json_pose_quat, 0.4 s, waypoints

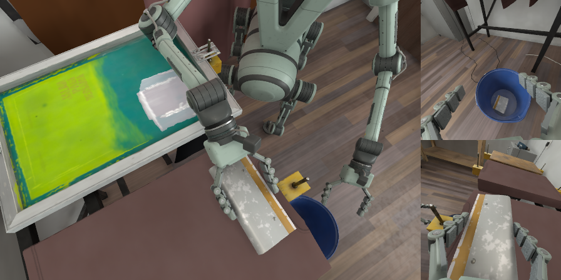R 783 1 832, 60 58 -55, 71 -70 3, 97. L 675 367 483, 82 -3 -57, -4 -100 -1, 116. Camera 863 -73 1332, -36 -10 -93, -26 97 0
{"right": {"position": [0.783, 0.001, 0.832], "rotation": [0.169, -0.809, -0.347, -0.444], "gripper": 0.097}, "left": {"position": [0.675, 0.367, 0.483], "rotation": [0.007, 0.885, -0.019, 0.465], "gripper": 0.116}}

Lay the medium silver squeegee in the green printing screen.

{"right": {"position": [0.735, -0.138, 0.831], "rotation": [0.168, -0.813, -0.348, -0.435], "gripper": 0.088}}
